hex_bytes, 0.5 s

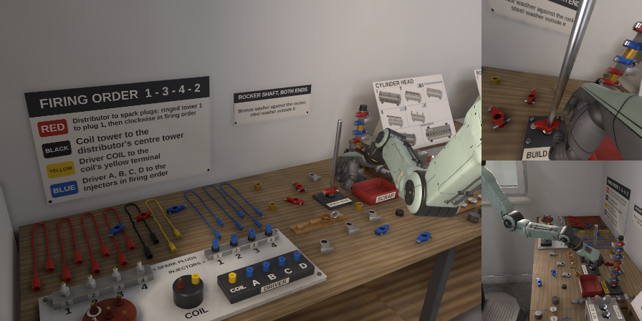R 358 642 1227, -34 94 -1, -4 0 100, 21, tips 22 28 129, 22 85 130, 8 53 89, -13 49 79. Base. Camera 1501, 1 41 91, 100 -2 0

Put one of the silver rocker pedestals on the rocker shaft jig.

76F5667C26A281CBB5CFD800800800800800800800800800800800800800800800
